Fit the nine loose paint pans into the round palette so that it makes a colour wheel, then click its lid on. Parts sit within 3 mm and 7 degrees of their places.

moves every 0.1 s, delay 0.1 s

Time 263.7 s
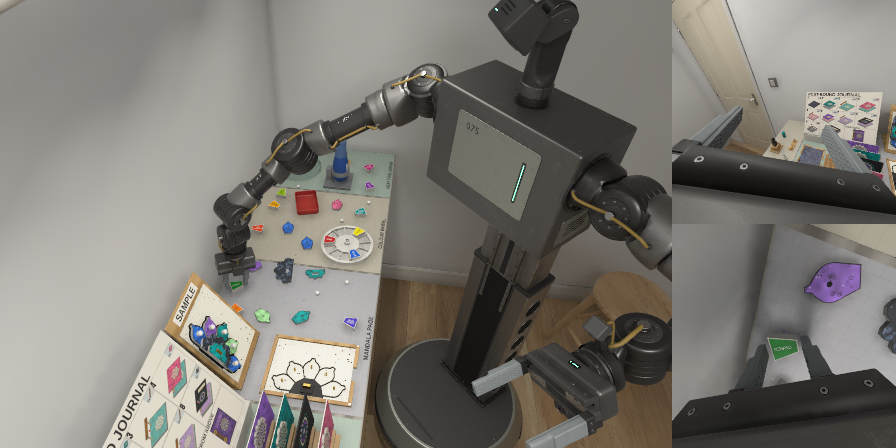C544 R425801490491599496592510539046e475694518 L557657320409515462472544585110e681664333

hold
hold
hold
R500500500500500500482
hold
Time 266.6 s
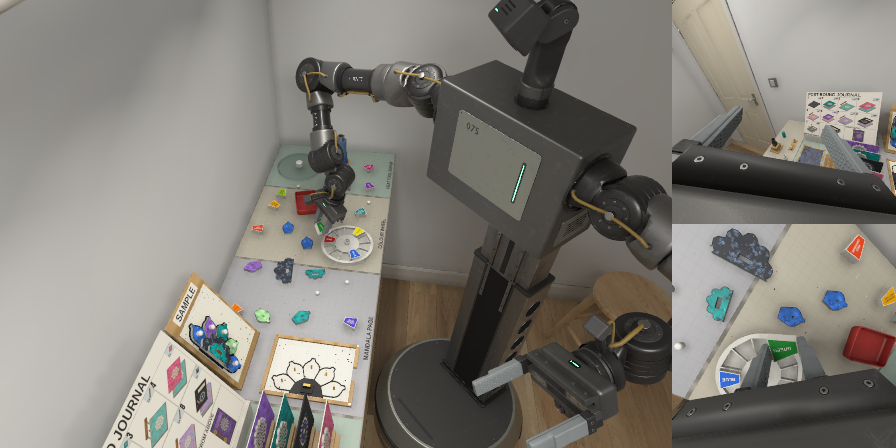C544 R492781536473596505436478574036e488673580 L557657320409515462472544585110e681664333

R548504500500471478500e501498501
R547508497496474476500
R547511495494476475500
R543518494493478478500
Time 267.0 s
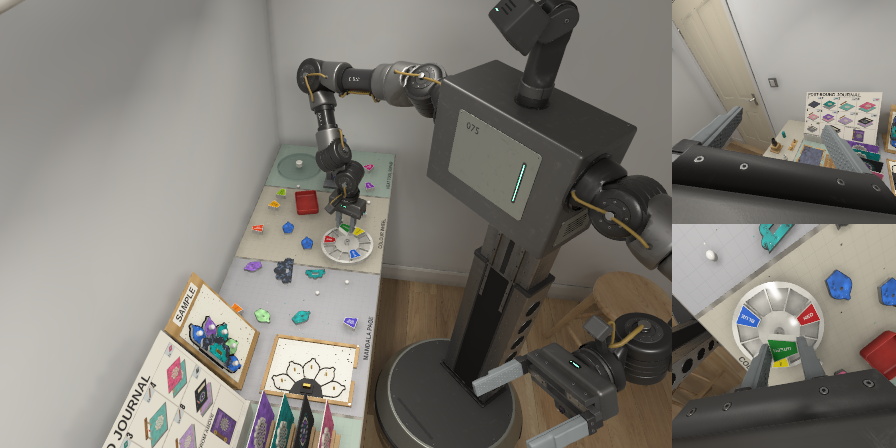C544 R512783536499600501409499541036e488673581 L557657320409515462472544585110e681664333

R536524494494481484500
R522522496496488491500
R510514498498494496500
R503506499
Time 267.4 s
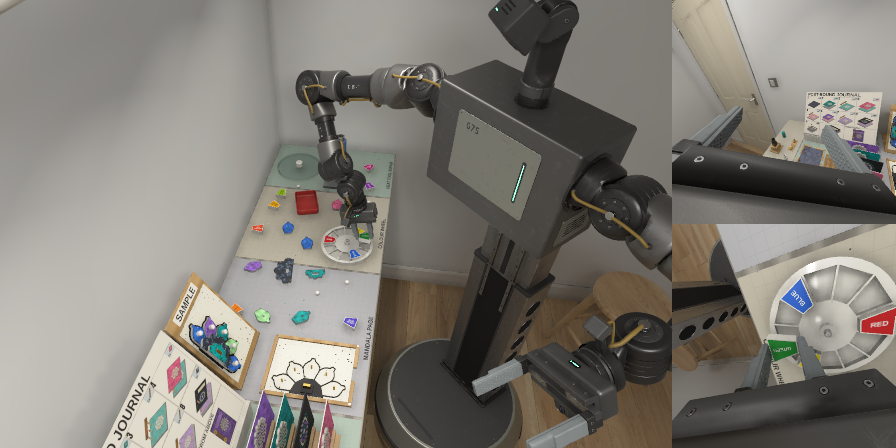C544 R527792534524597497404524515036e487680576 L557657320409515462472544585110e681664333

hold
hold
hold
R499501500
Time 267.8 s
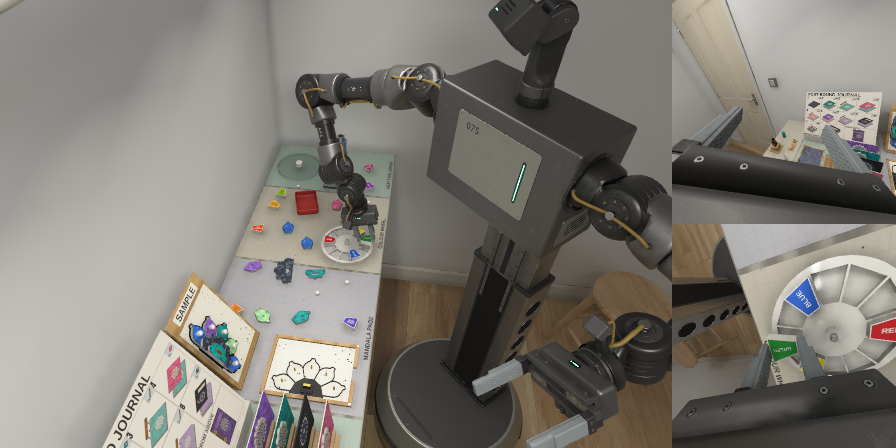C544 R527793534524597497404524514036e487681576 L557657320409515462472544585110e681664333

R500503500
R500505500499501500500
R501506500
R500506500
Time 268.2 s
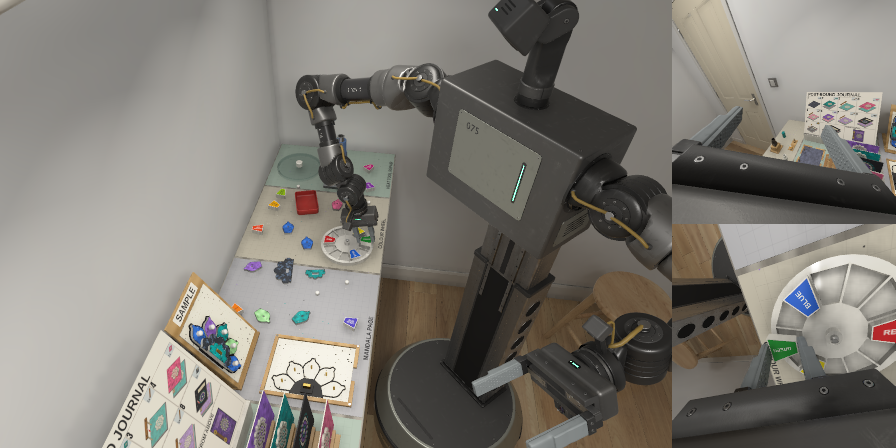C544 R527794534524597496404525514036e487682575 L557657320409515462472544585110e681664333

R500506499
R499505500
R498504500
R496503501500500501500
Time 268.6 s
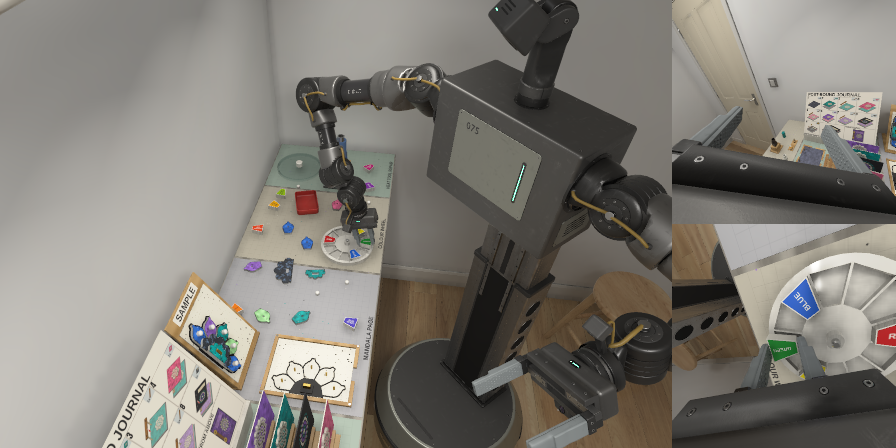C544 R527797534524597496404525514036e488683575 L557657320409515462472544585110e681664333

R496502501500500502500
R497501501501500504500
R499502500501500507500
R501503500501500508500
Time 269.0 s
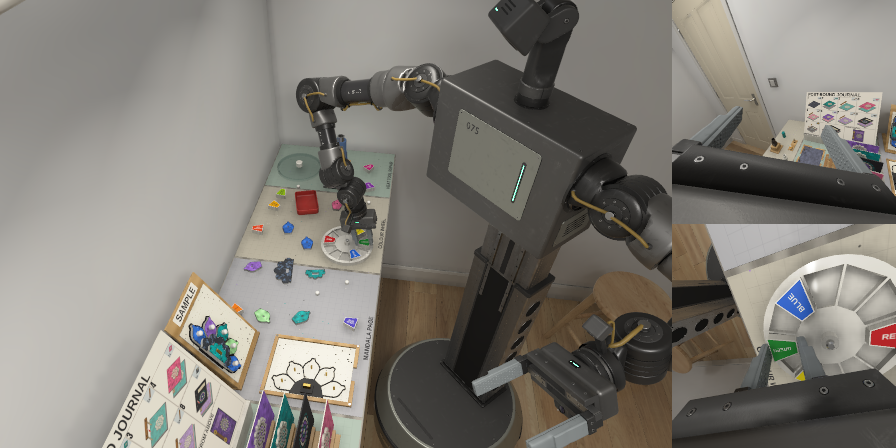C544 R525798534519598497403519514036e488684575 L557657320409515462472544585110e681664333

R501503500501500508500
R501502500501500506500
R501501500501500504500
R500500500
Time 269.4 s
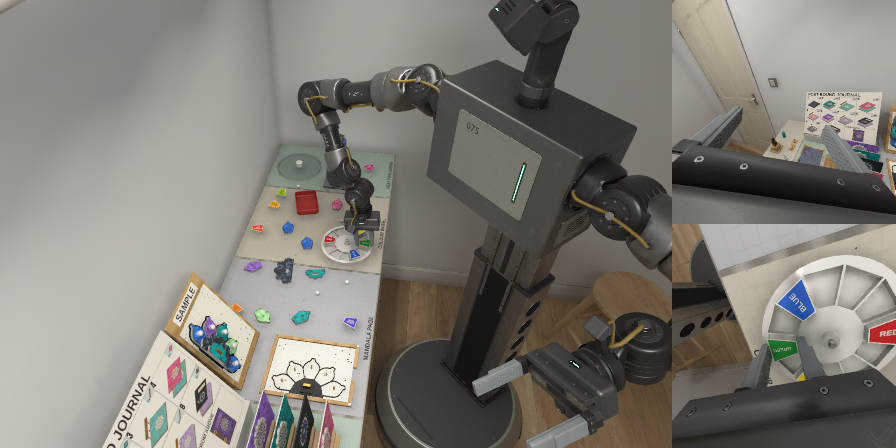C544 R526799534511599498402511515036e489686575 L557657320409515462472544585110e681664333

hold
hold
R500500500500500500511
hold
hold
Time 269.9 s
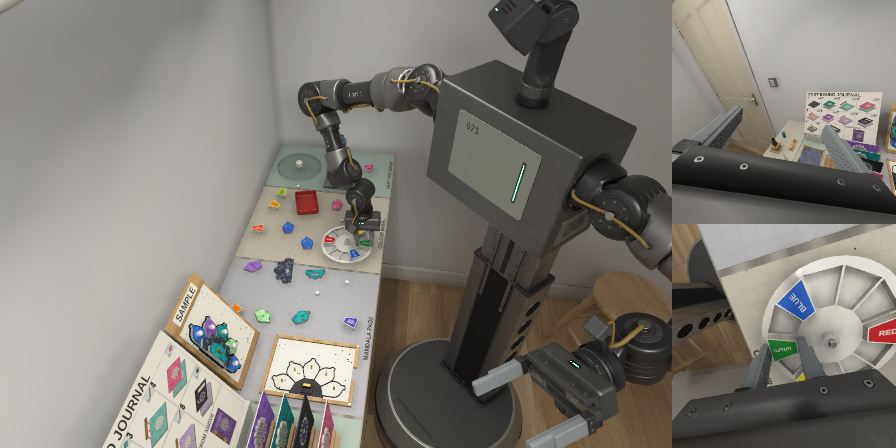C544 R526799534510600498402510515040e489686575 L557657320409515462472544585110e681664333

hold
hold
R501495501
R502488502
R509477511
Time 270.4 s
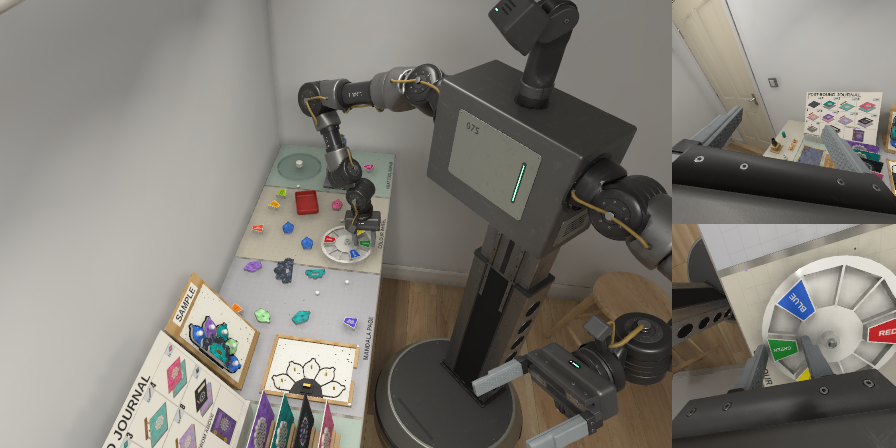C544 R526798534510599498402510515047e489686575 L557657320409515462472544585110e681664333

R518469524
R527469538
R532477548
R532486554
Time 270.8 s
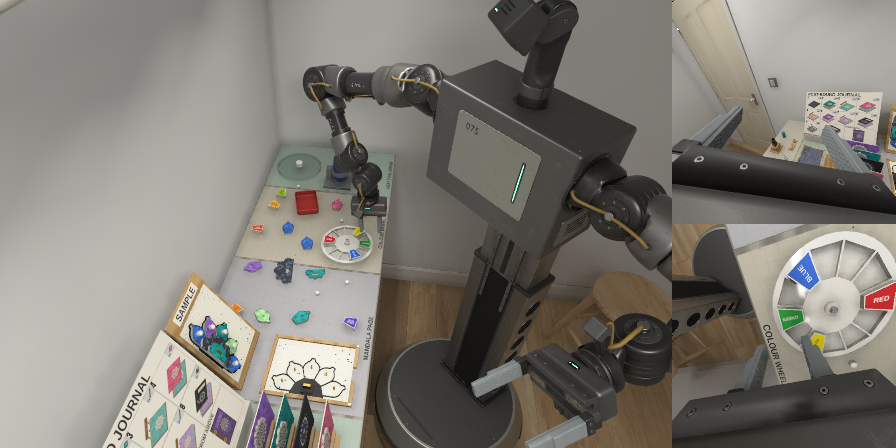C544 R534786545510600498402510515047e497673589 L557657320409515462472544585110e680664333

R531492557
R526496557502506501500
R521499555505515503500
R516500552509524505500
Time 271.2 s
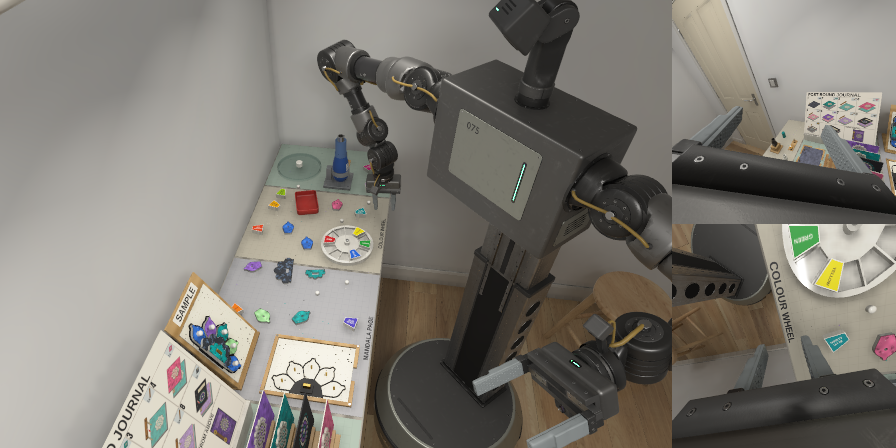C544 R545783568509600500402509520047e504666597 L557657320409515462472544585110e681664333

R512500548512530508500e509505506
R507500542514532509500
R505500540514532509500
R502500538512533510500
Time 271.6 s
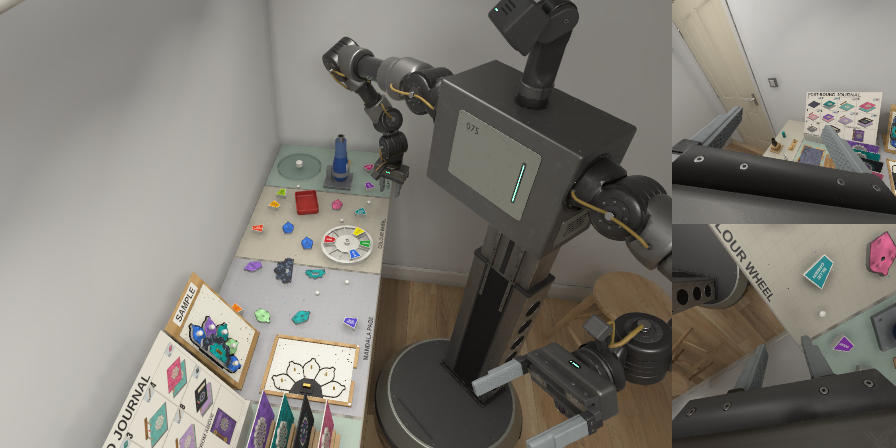C544 R549783585502599512416495553047e507668599 L557657320409515462472544585110e681664333

R500500538511533511500
R498500536508533511500
R496500536506534511500
R494500537503535511500
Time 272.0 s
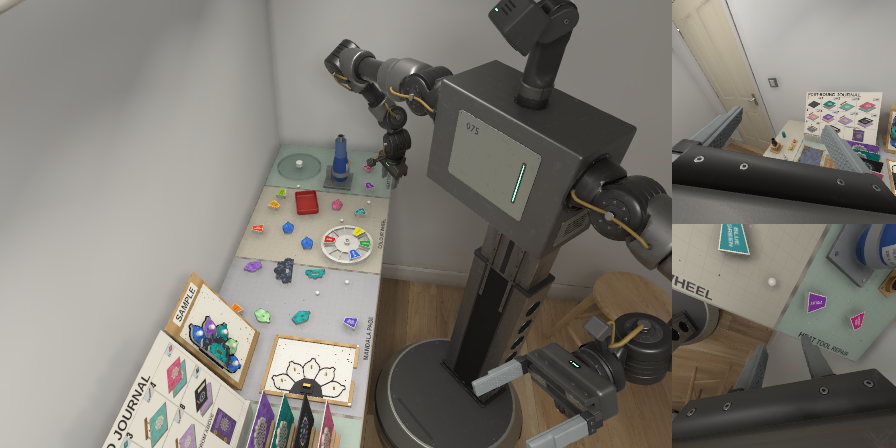C544 R549783600497596527450475583047e508669599 L557657320409515462472544585110e681664333

R492500536499534511500
R491500536496534511500
R490500536494534511500
R488502536492534511500
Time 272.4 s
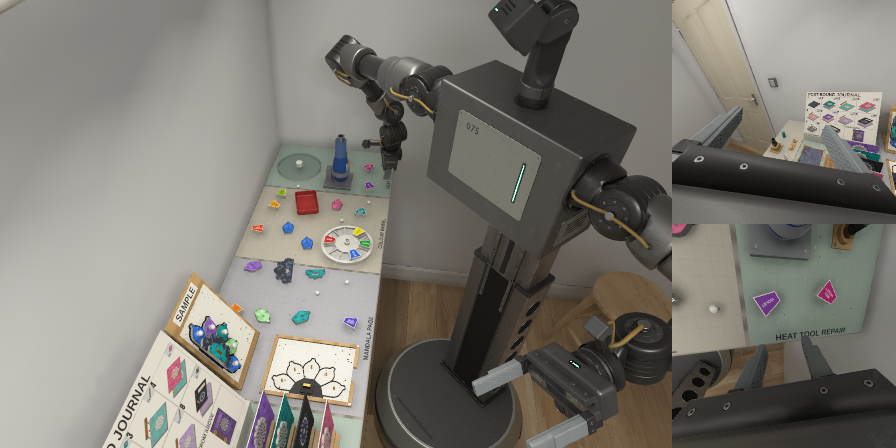C544 R546783616496596528499472596047e508666600 L557657320409515462472544585110e681664333

R486503537491534510500
R485505539491534510500
R483507540491533510500
R483514536492530509500
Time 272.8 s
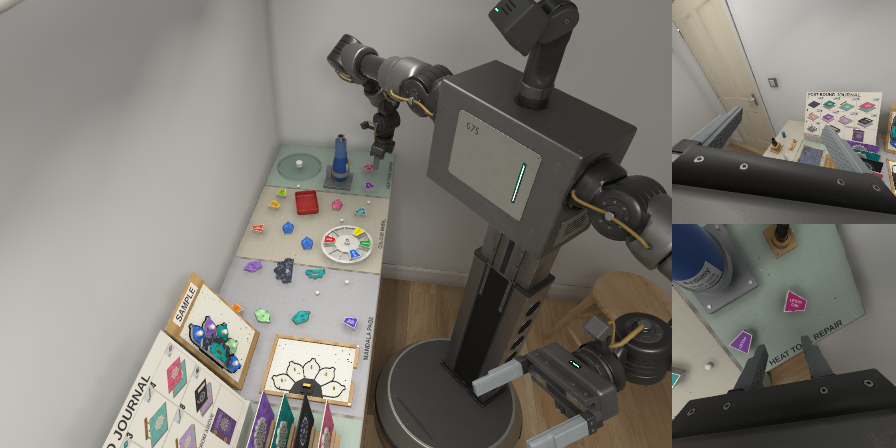C544 R539785632492598518552489585047e511669601 L557657320409515462472544585110e681664333

R485521531494526507500
R490521519497517505500
R495513509499508502500
R498506502
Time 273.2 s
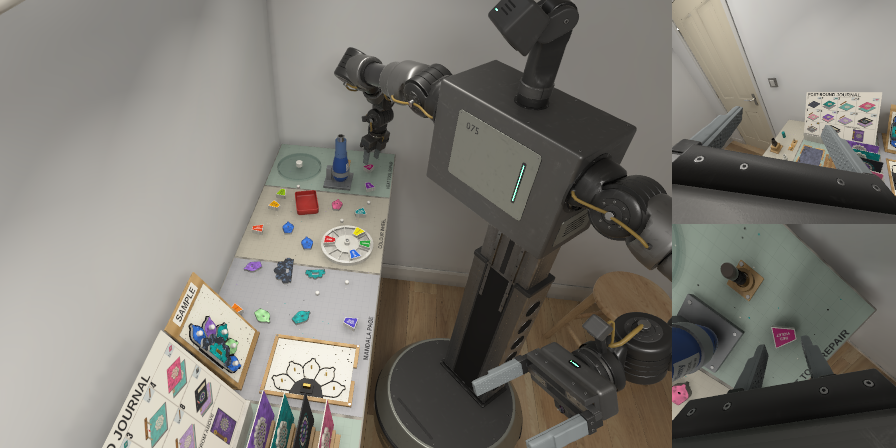C544 R534792643489599513575500566047e515677601 L557657320409515462472544585110e681664333

hold
R500500500501500501500
hold
hold
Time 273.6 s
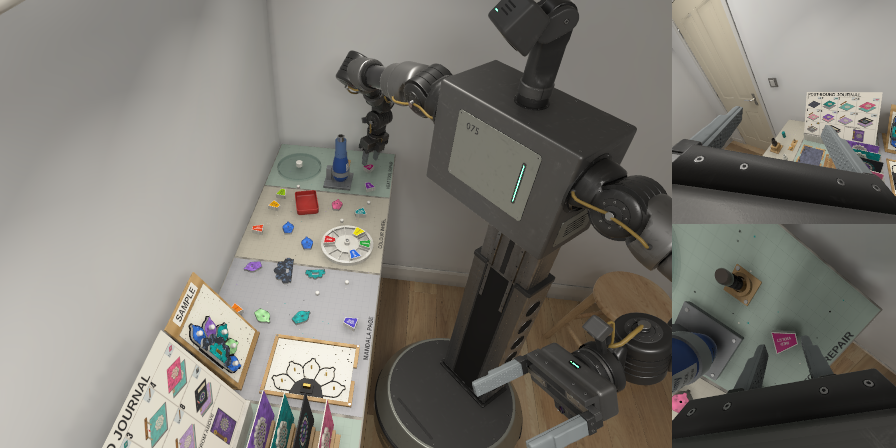C544 R533793643489598513576500565047e516678601 L557657320409515462472544585110e681664333

R500507500500500500505
R500513500
R500517499
R500515500
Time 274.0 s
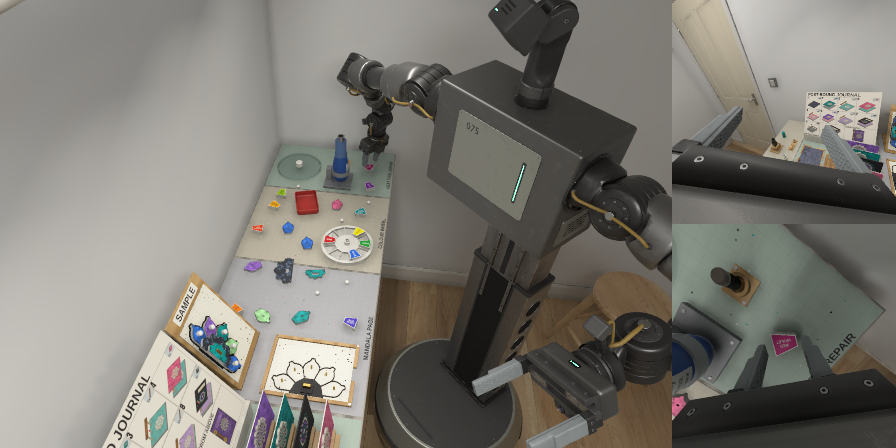C544 R533796643488598513576500565048e517681601 L557657320409515462472544585110e681664333

R500512500
R500507500
R500503500
hold
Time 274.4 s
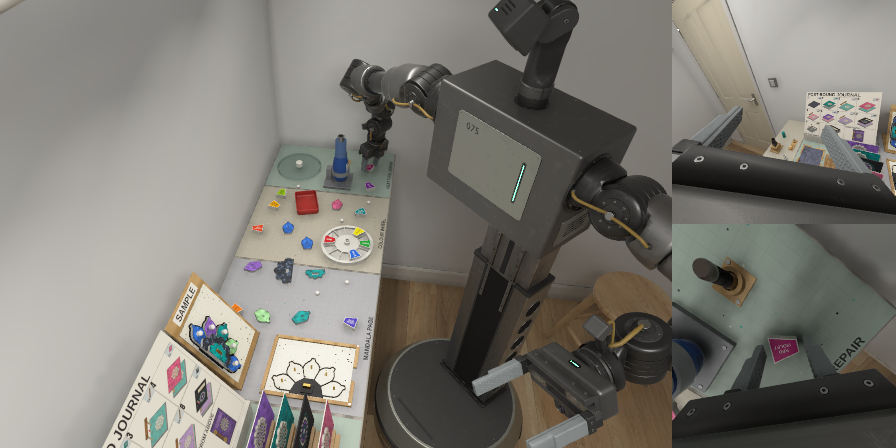C544 R533801643488598513576500565052e519685600 L557657320409515462472544585110e681664333

hold
R500500500500500500475
hold
hold
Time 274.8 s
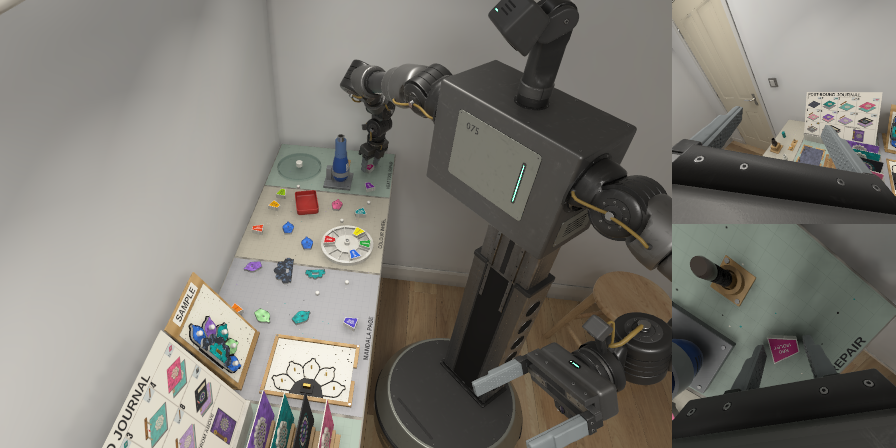C544 R533801643488598514576500565040e519685600 L557657320409515462472544585110e681664333

hold
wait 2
R500499500
R500493499
R498484495501501500500
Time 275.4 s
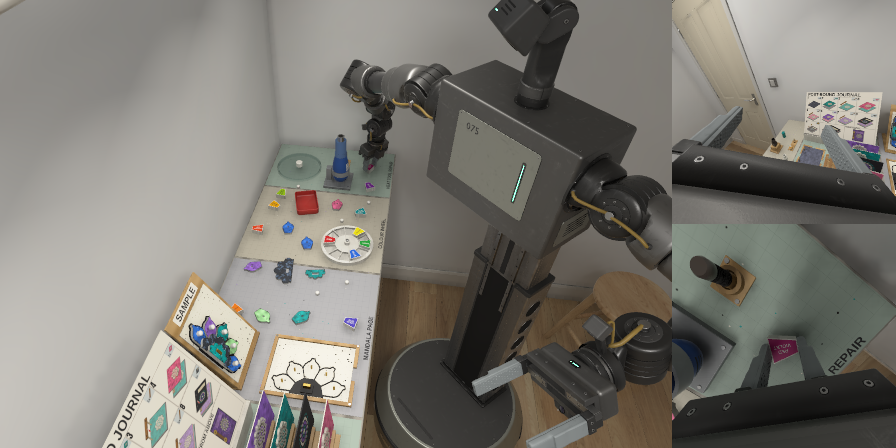C544 R533801643488598513576500565036e519685600 L557657320409515462472544585110e681664333

R494470485503502500500
R489461472505503500500
R485462458507504500500
R483471446508504500500
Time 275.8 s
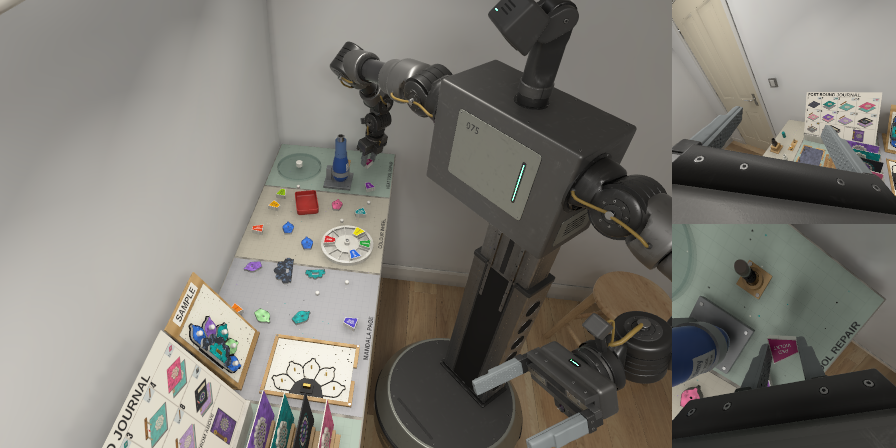C544 R530788636488597519578497562036e512672601 L557657320409515462472544585110e681664333

R480481439507505501500
R479490439505505502500
R479496439502505503500
R478499439498505504500
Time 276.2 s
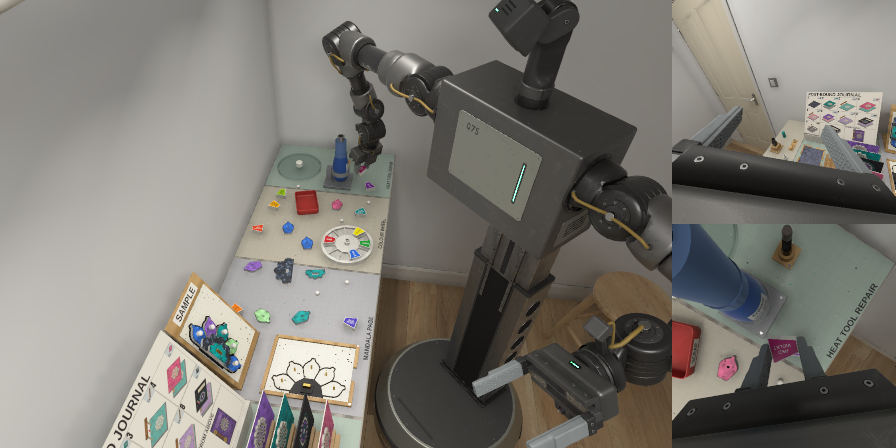C544 R523781612488595529582493556036e506656600 L557657320409515462472544585110e681664333

R478500438496505505500
R479501438495505505500
R479501439495504506500
R479500439494505506500
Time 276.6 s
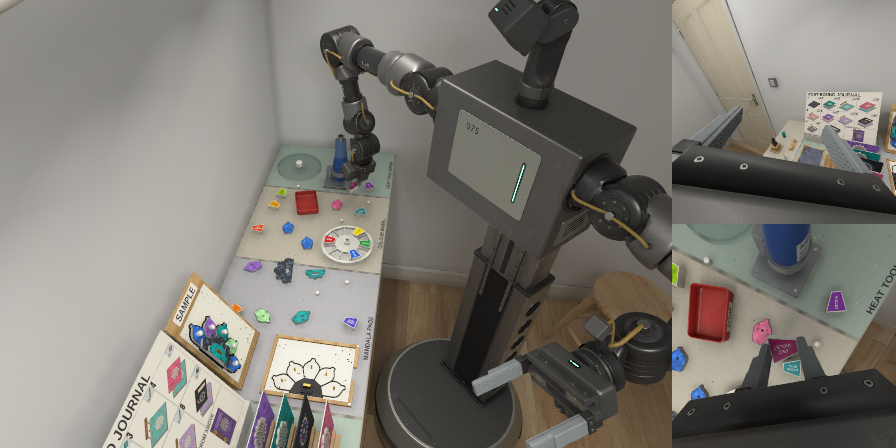C544 R513781583482595524587503550036e504659598 L557657320409515462472544585110e681664333

R479500438493505505500
R478501438493504505500
R478502438492504503500
R479504438492504501500
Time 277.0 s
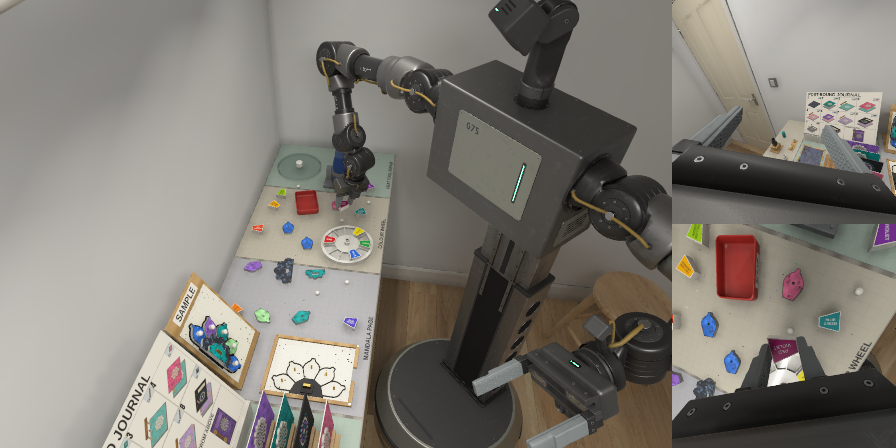C544 R506781561477596517589513545036e502665595 L557657320409515462472544585110e681664333

R479508440494504499500e478538468
R480514442497504498500
R483521454499503498500
R488526467500503498500
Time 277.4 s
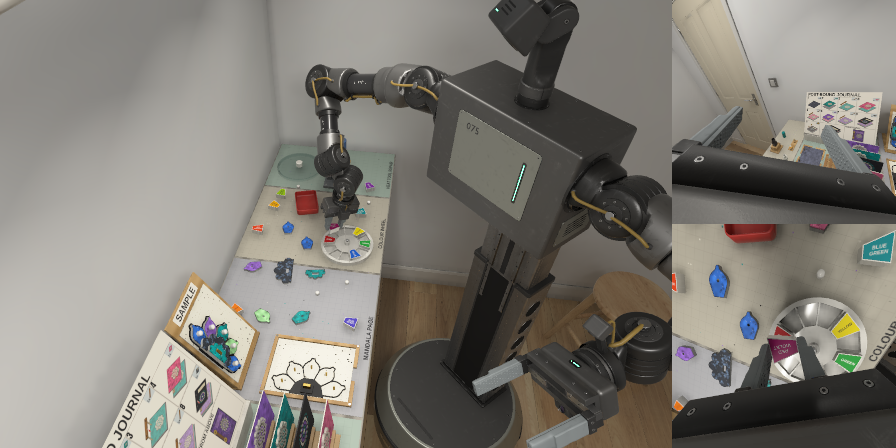C544 R498785537479597511591515538036e494680584 L557657320409515462472544585110e681664333

R495521484
R499512494
hold
R501501501
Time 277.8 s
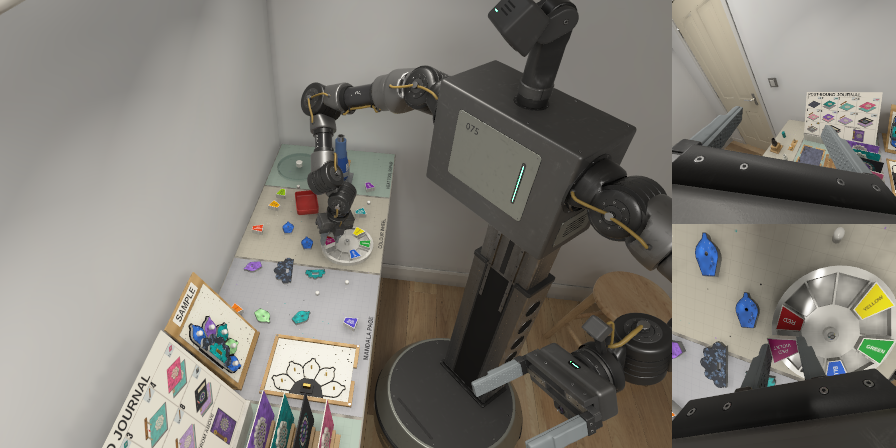C544 R496793531481598511592514537036e491690575 L557657320409515462472544585110e681664333

hold
hold
hold
R500501500
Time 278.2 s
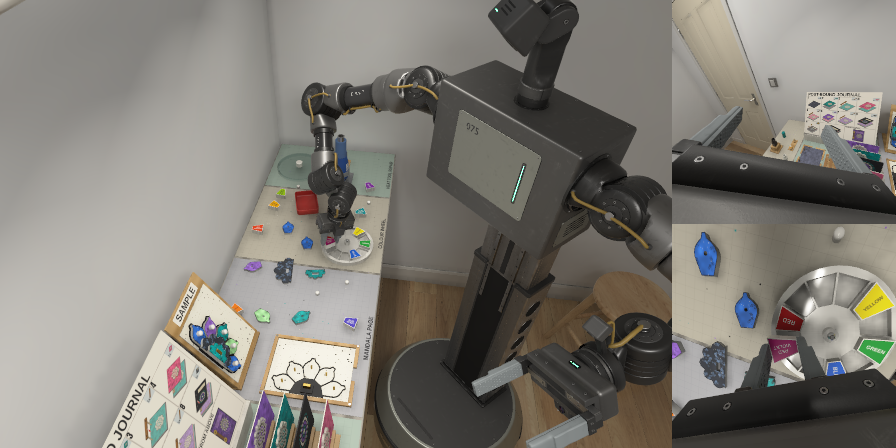C544 R496793531481598511592514537036e491690575 L557657320409515462472544585110e681664333

R500504501
R500506500
R500506500
R500506500
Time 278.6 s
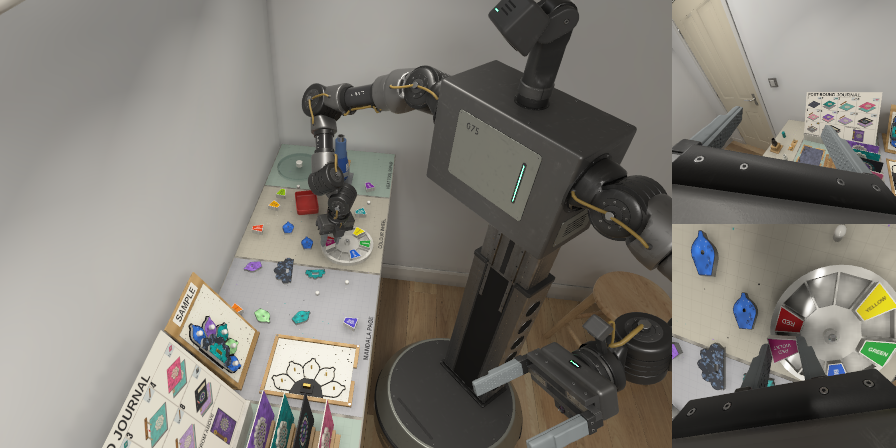C544 R496795531481598511592514537036e492691575 L557657320409515462472544585110e681664333

R500506500
R501505500
R503503501
R504502502
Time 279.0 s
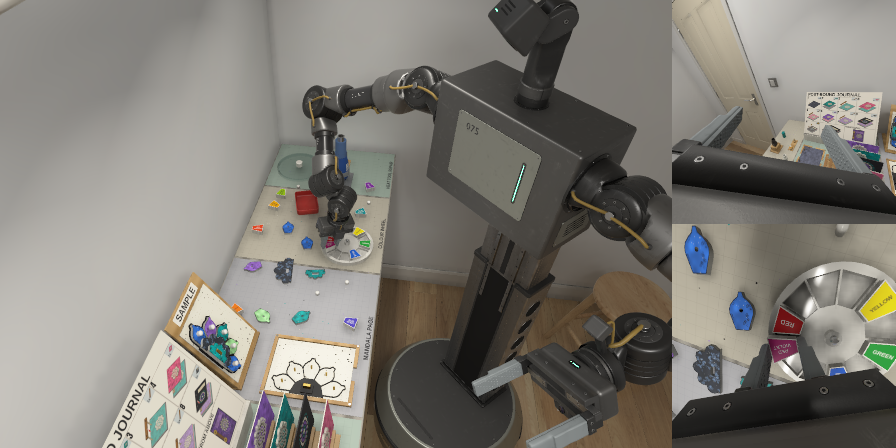C544 R496797531481598511592514537036e492692575 L557657320409515462472544585110e681664333

R504501502501500498500
R502502501502500496500
R500503500503500493500
R499504499503500492500
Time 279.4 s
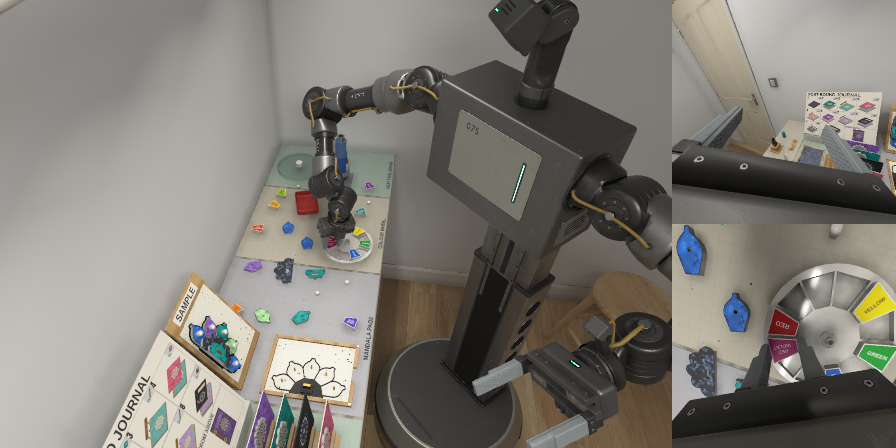C544 R497798531486598514593508537036e491693573 L557657320409515462472544585110e681664333

R499504500503500493500
R499503500502500495500
hold
R500500500
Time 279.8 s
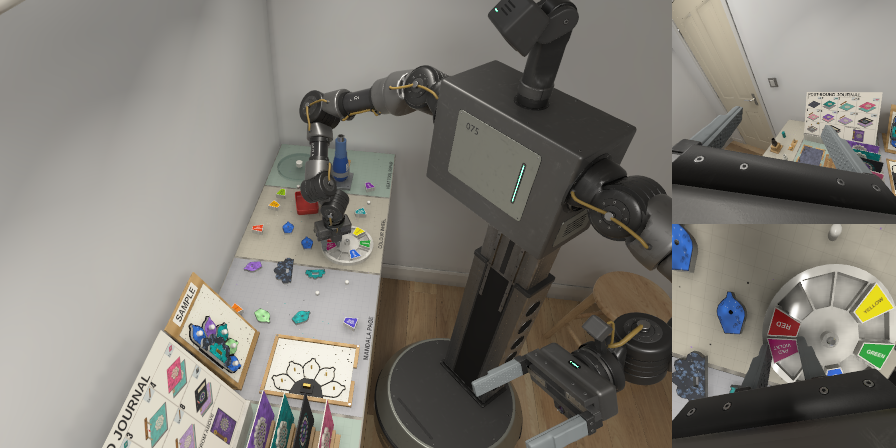C544 R497799531493598517593500537036e490694570 L557657320409515462472544585110e681664333

hold
hold
R500500500500500500510
hold
hold
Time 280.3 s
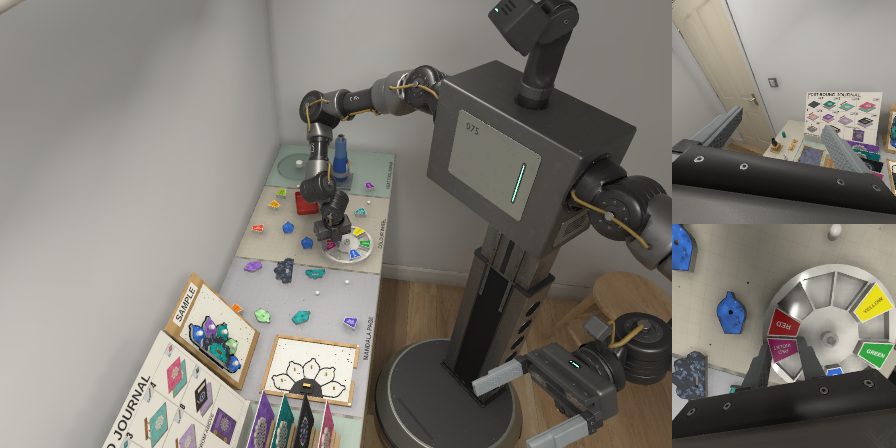C544 R497799531493598517593500537036e490694570 L557657320409515462472544585110e681664333

hold
R499496500
R498489501
R490479504500501502500
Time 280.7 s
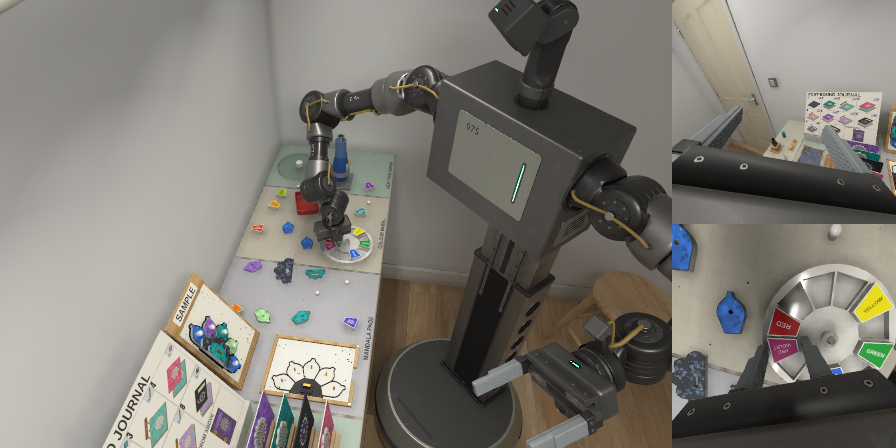C544 R497799531493598516593500537046e490694570 L557657320409515462472544585110e681664333

R477469509500503504500
R461469514498506508500
R449477519495508513500
R443489522494509515500
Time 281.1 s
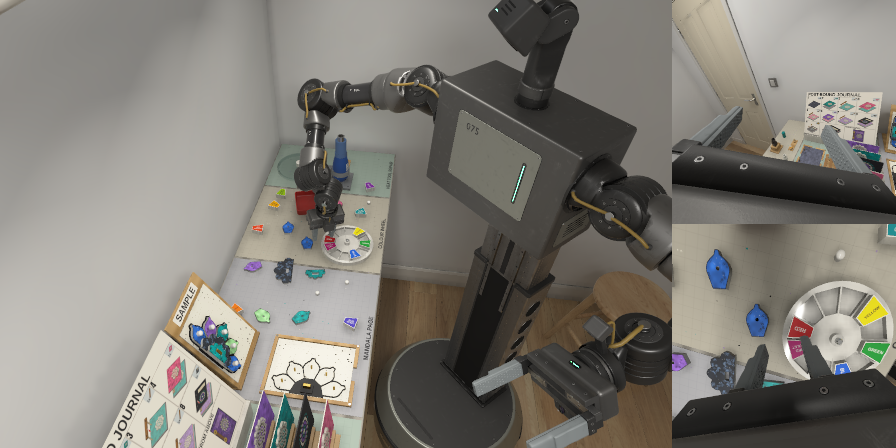C544 R486787535486598515595508531046e490682578 L557657320409515462472544585110e681664333

R440495524493511514500
R438499524496512509500
R438500524503512501500e490499489
R439501522509513494500e478509470
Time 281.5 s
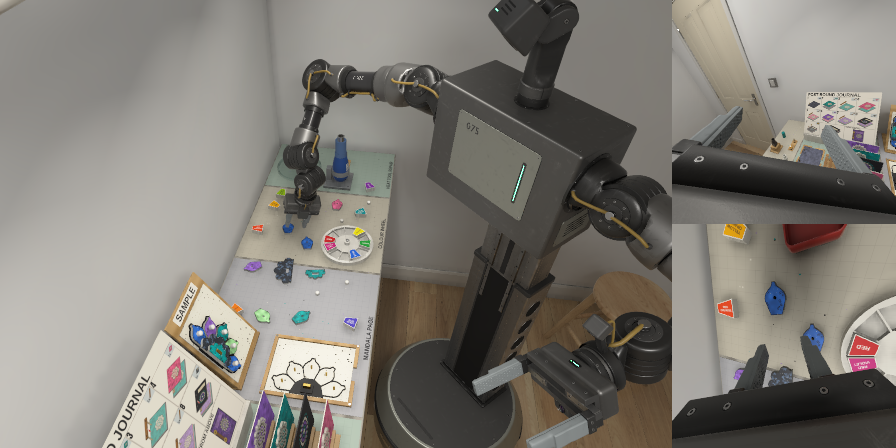C544 R461785544473596512596525516046e490677581 L557657320409515462472544585110e681664333

R442502520513513491500e473518456
R448507518513512491500
R459515514511509493500
R472519511508506496500
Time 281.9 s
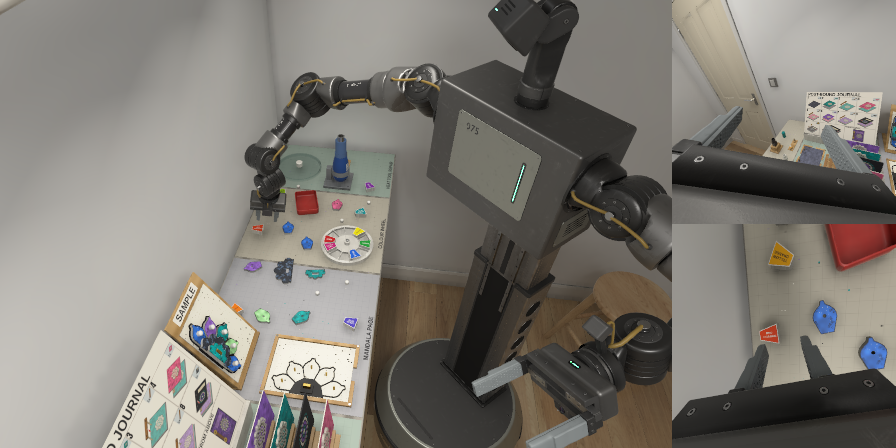C544 R441786551486595528599513504046e483683568 L557657320409515462472544585110e681664333

R487515506
R496509502
hold
hold
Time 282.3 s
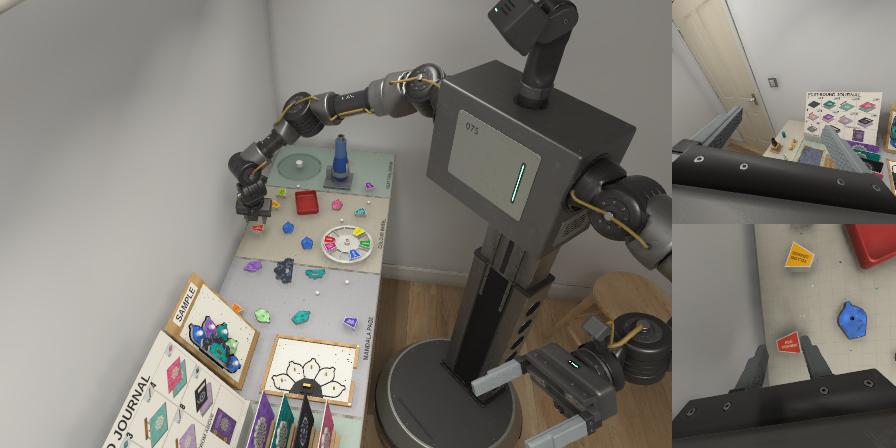C544 R433792554491593536600510499046e479689555 L557657320409515462472544585110e681664333

hold
hold
R500507500
R500513500
